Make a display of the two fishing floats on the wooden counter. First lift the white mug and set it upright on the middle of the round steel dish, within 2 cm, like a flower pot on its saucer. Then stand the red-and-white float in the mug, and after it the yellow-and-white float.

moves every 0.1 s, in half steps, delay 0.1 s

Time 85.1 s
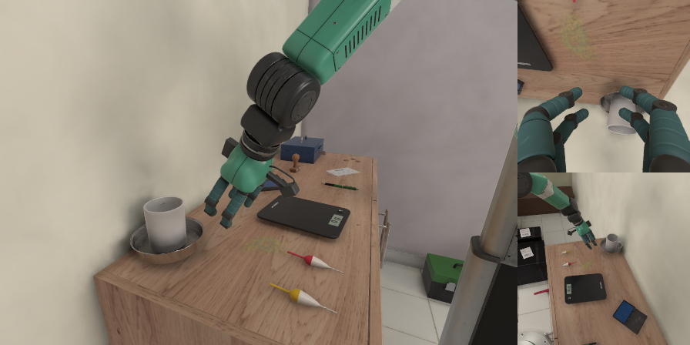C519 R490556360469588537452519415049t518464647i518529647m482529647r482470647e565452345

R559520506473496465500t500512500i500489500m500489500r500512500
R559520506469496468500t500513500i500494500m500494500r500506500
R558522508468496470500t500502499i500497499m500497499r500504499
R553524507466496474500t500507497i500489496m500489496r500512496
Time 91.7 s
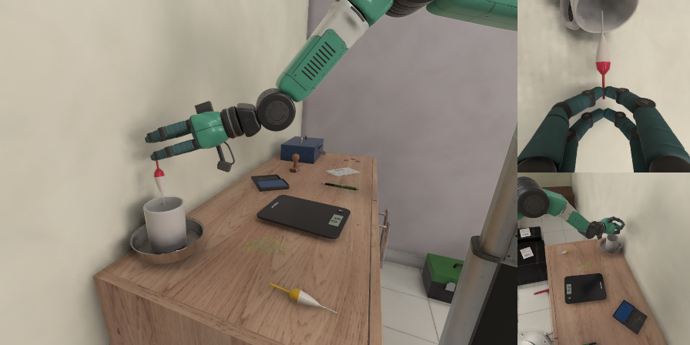C519 R449532375405530499495482402000t518493647i518508647m482506646r482493646e563460370

R498568502
R499554504500500498500
R499536504
R499526504
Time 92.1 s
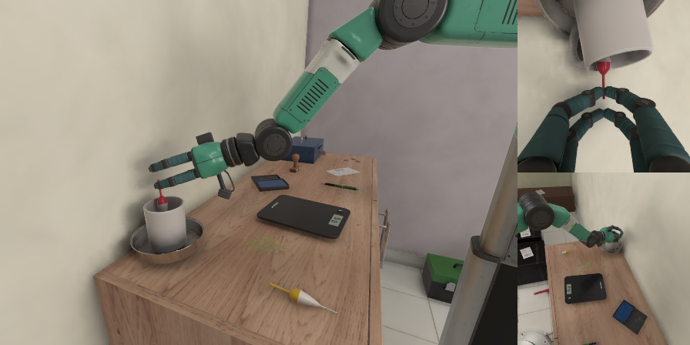C519 R449546376405532499495482402000t518493647i518508647m482506646r482493646e561472370

R500516502
hold
R500500500
hold
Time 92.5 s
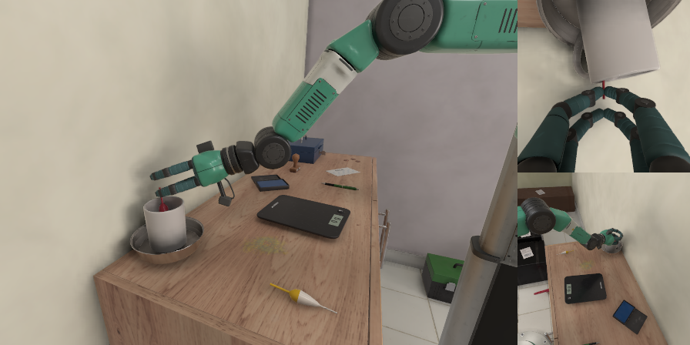C519 R449550376405532499495482402000t518493647i518508647m482506646r482493646e560475371

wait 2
Rt500504498i500494498m500496498r500504498
Rt500501499i500498499m500499499r500501499
Rt500499500i500501500m500501500r500499500
Rt500497500i500503500m500503500r500497500
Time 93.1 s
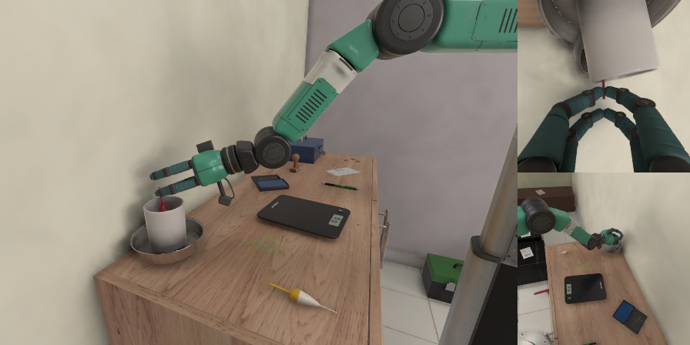C519 R449550376405532499495482402000t518493647i518508648m482506646r482493646e560475371

Rt500495500i500505500m500505500r500495500
Rt500491499i500509499m500509500r500492500
Ri500507499
Rt500496499i500504499
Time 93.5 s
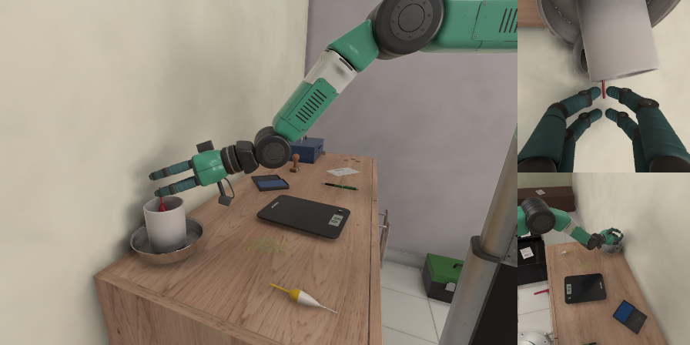C519 R449550376405532499495482402009t518487647i518513647m482511646r482488646e560475371

Rt500499500i500501500
hold
R502498500
R518490500499502494500
R536478499498502488500
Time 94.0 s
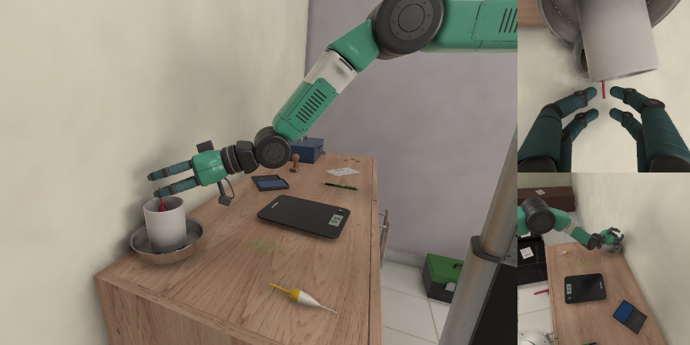C519 R449550376405532499495482402018t518483646i518517647m482516646r482484646e560475371

R557470492497502478500
R571472486496502470500
R570480478495504464500
R563492475495506460500
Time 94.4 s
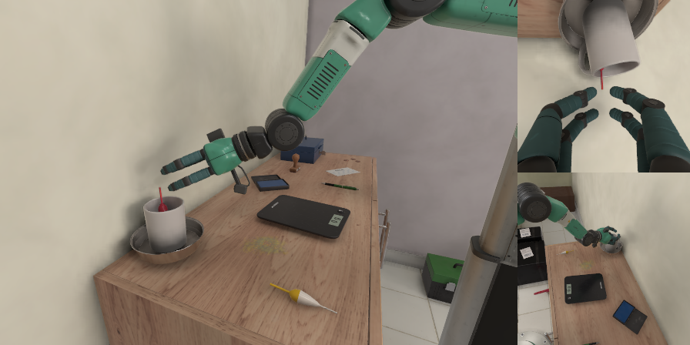C519 R458545375410543500491481402018t518483646i518517647m482516647r482484646e563460370

R554504468494508458500
R549512463494508458500
R547520457494506458500
R545522457494506458500
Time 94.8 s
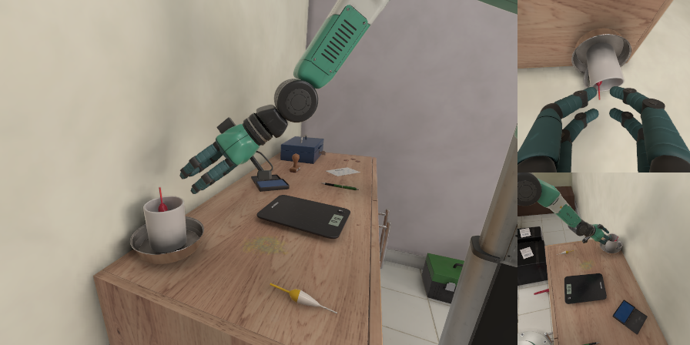C519 R470546369424565502482481403018t518483646i518517647m482516647r482484646e566447365

R535518463493504467500
R527514474497504476500
R520512481498504482500
R518510483500504482500
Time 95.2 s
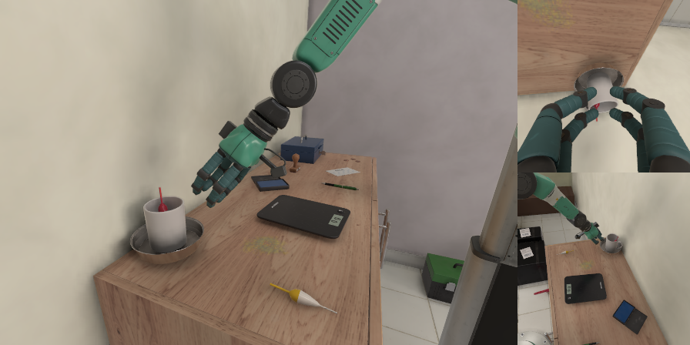C519 R477549363440580501475483405018t518483646i518517647m482516647r482484646e567444361

R523512477499504480500
R532518467496504472500
R541524458495506464500
R546526455495506460500
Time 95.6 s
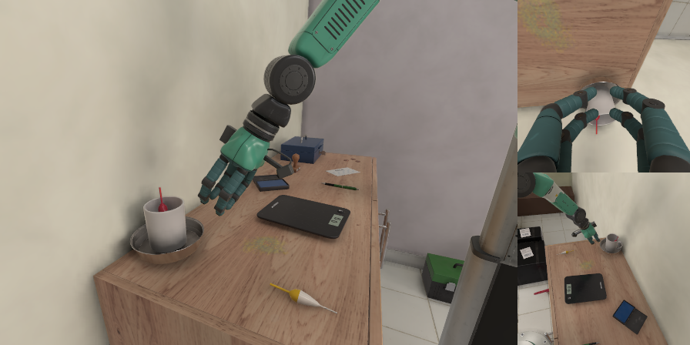C519 R483552358453588502470486406018t518483646i518517647m482516647r482484646e567445358

R546528455494508458500
R546530453494508458500
R546532455495506460500
R546534455495504462500
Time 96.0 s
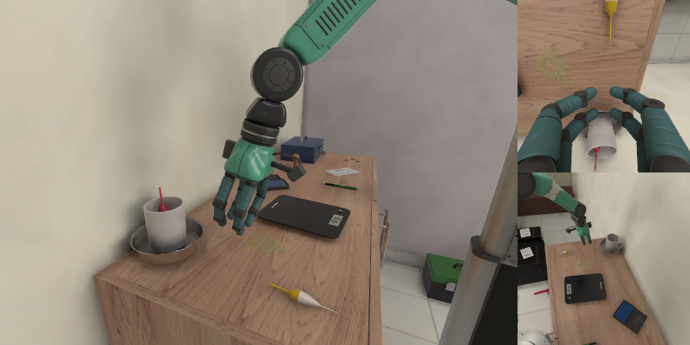C519 R493558349478598500462491408018t518483646i518517647m482516647r482484646e565450353

R545536457497504466500
R539540462498500472500
R532536467500498482500
R520522481
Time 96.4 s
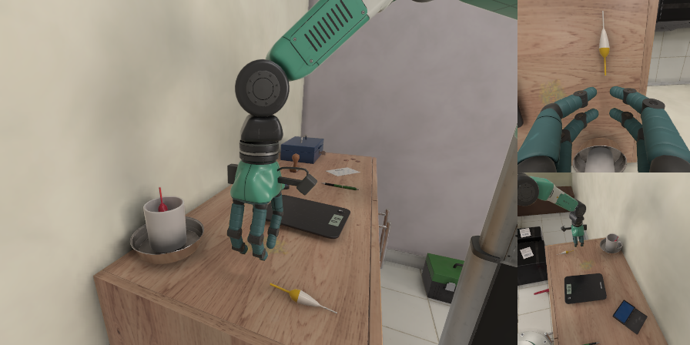C519 R502565341501600498459499409018t518483646i518517647m482516647r482484646e563459349

hold
hold
hold
R500520500
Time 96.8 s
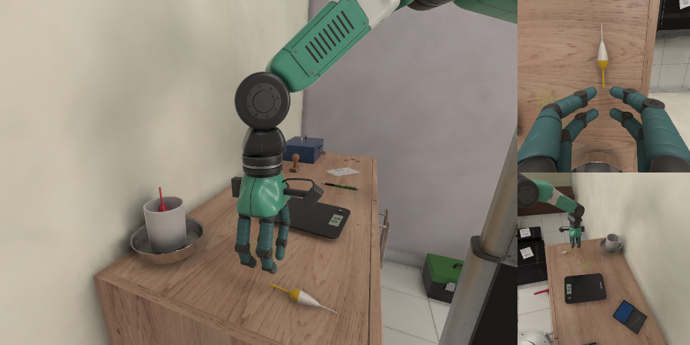C519 R505568339504600498459500409018t518483646i518517647m482516647r482484646e563461347

R502538502500498498500
R502552502
R500550500
R502544500
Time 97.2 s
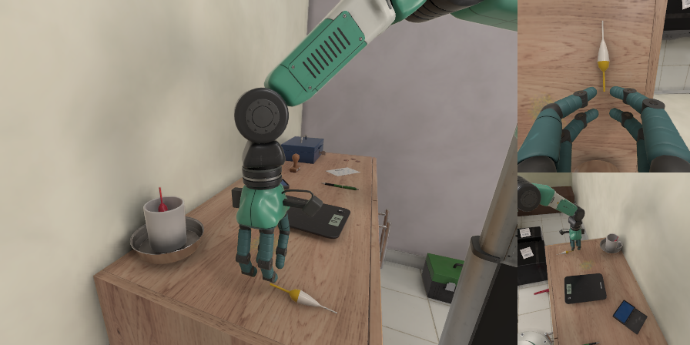C519 R505574339505600498460500408018t518483646i518517647m482516647r482484646e562466347

R502530500
R502516500
R500506500
hold
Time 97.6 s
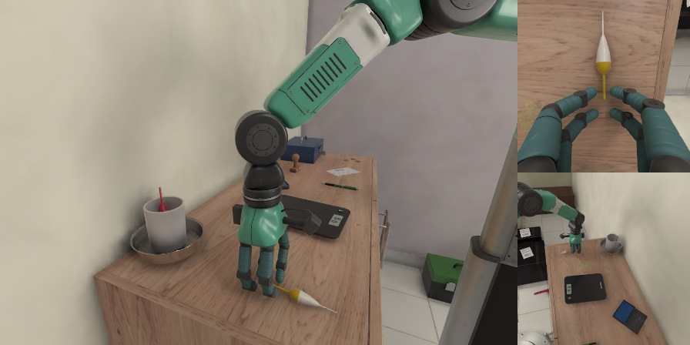C519 R505580339505600498460500408018t518483646i518517647m482516647r482484646e561471347

hold
hold
Rt500504500i500495500m500495500r500504500
hold
Rt500504500i500495500m500495500r500504500
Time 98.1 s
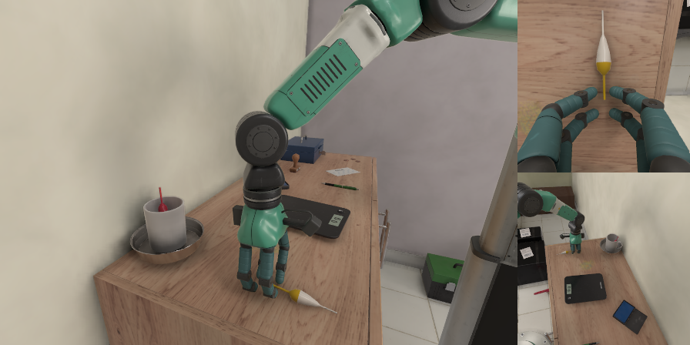C519 R505581339505600498460500408014t518485646i518515647m482514647r482485646e561471347

Rt500504500i500494500m500495500r500504500
Rt500504500i500495500m500495500r500504500
Rt500504500i500494500m500495500r500504500
Rt500504500i500495500m500495500r500504500
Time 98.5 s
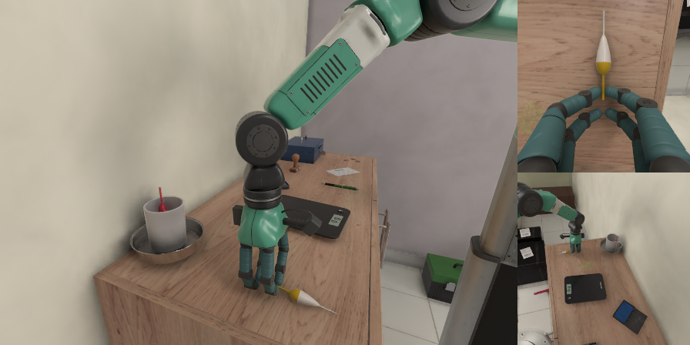C519 R505580339505600498460500408003t518490646i518509647m482508647r482490646e561471347

Rt500505500r500505500
Rt500501500i500498499m500499500r500502500
Rt500503498i500492496m500495497r500505498
R500488500t500503498i500491496m500494497r500505497
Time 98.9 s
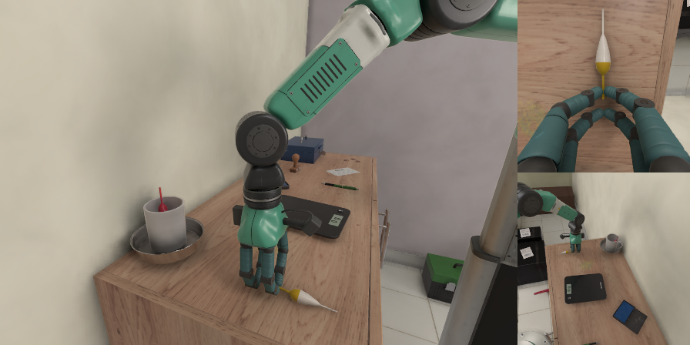C519 R505580339505600498460500408000t518491647i518508648m482506647r482492647e561471347

R500464500t500506498i500491497m500492497r500506497
R500438500
R500420500
R500430500
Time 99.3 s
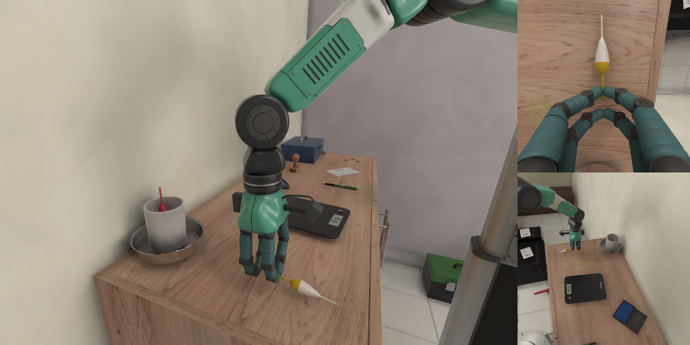C519 R505573339505600498460500408000t518492647i518506648m482505647r482493646e562466347

R500460500
hold
hold
hold
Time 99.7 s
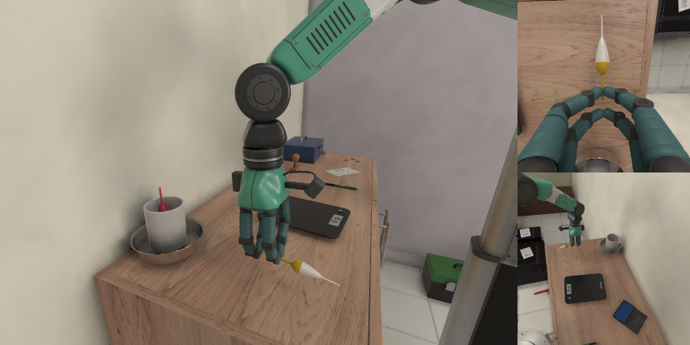C519 R505565339505600498460500408000t518492647i518506648m482505647r482493646e563459347

R494478503499498504500
R487454506500496512500
R475434511501490522500
R470430514502486530500
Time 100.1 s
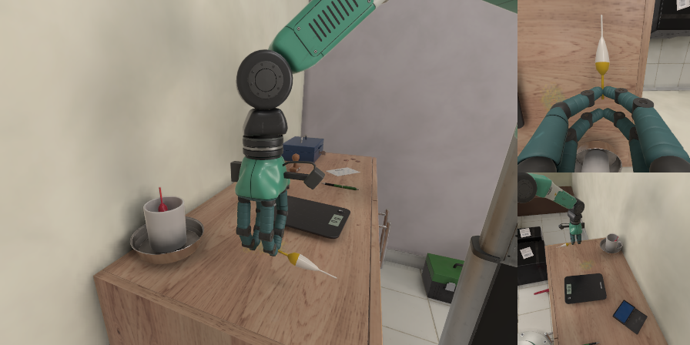C519 R503560339500600498462498408000t518492647i518506648m482505647r482493646e564455348

R464434517503482534500
R462440517503480538500
R460448518505480538500
R456450520505480538500
